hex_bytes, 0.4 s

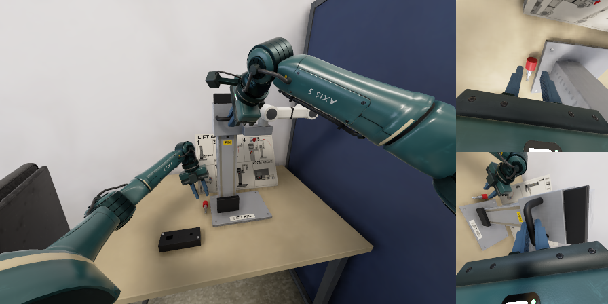R 11 85 455, -29 62 73, -12 -78 61, 12. L -113 421 539, 29 95 -14, 95 -27 15, 33. Base. Head 28 22. Camera 481, 0 38 92, 100 0 0

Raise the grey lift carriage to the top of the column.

800800800800800800FFF81A7E79D880180F801B33800800800800800
